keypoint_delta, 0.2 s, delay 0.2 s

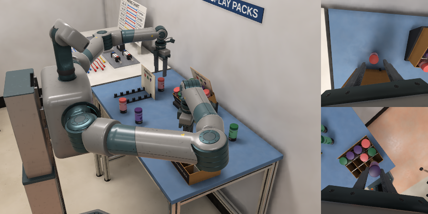R 110 840 1066, -1 100 0, -33 0 -94, 41. L -1 892 1848, -1 100 0, 65 0 -76, 66. Base. Camera 1025, 0 53 85, 100 0 0

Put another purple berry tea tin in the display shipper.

R515500482499499490504499505 L500500500 B500500500
